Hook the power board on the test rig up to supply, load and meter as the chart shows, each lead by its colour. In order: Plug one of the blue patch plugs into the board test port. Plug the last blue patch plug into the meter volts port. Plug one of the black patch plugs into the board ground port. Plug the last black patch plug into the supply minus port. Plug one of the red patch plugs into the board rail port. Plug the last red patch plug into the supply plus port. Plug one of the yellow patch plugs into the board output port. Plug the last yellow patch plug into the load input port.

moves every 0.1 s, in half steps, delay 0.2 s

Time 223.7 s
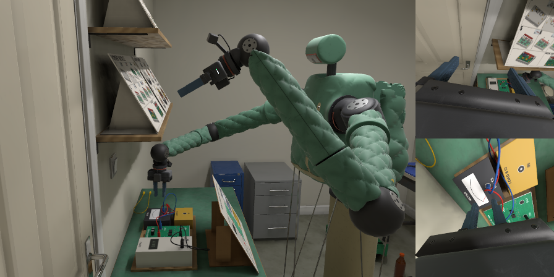C513 R438658632500600503599501486030e508596737 L479519483415550516516496599110e598583428

R491508600540470501500e492470506
R499524588536472503500
R511546576534474503500
R518562565532476505500
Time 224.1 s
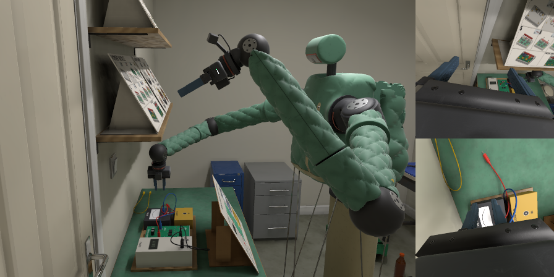C513 R436660653496595532600501509030e508589742 L479518483415550516516496599110e598582428

R522572557530478507500
R524574555530480509500
R526572551528480509500
R524566547526482509500
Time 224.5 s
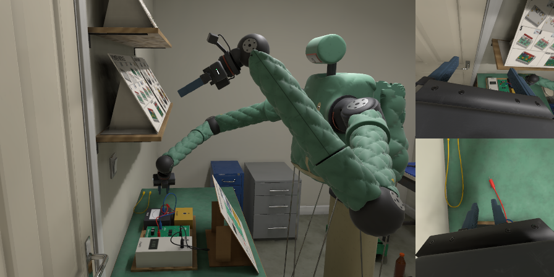C513 R440673666486585551597500526030e511592744 L479518483415550516516496599110e598582428

R517548535518486507500
R513532524512490506500
R506512512
R504502504502498500500
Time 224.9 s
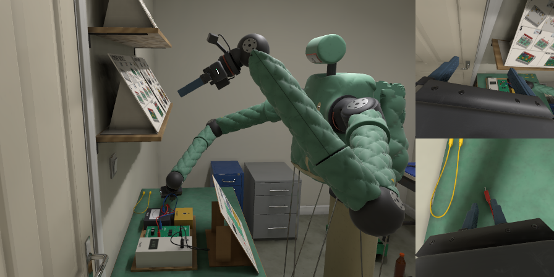C513 R444686675475574562593500537030e513595744 L479518483415550516516496599110e598582428

hold
hold
hold
hold
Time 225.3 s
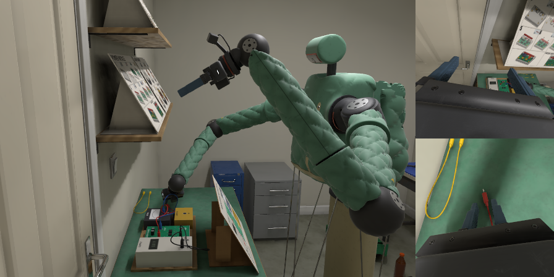C513 R444687676474573563592500539030e513595744 L479518483415550516516496599110e598582428

R496506512502498502500e494500490
R493514524504494502500e496500494
R491522530504492502500e500504498
R491524530502494502500e500508496
R495522520502496502500
